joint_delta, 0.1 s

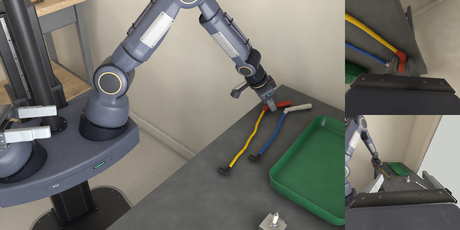R joints -23 -18 -21 134 75 53 43, 328 -67 1194, 39 92 -7, 88 -35 33, 110. L joints 48 24 -15 100 -36 12 41, 297 676 867, 17 47 -87, -94 35 0, 29. Torso joints 496. Camera 887 -152 1634, -63 43 -65, 57 82 -1

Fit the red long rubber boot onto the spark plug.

L500500500500500500500473
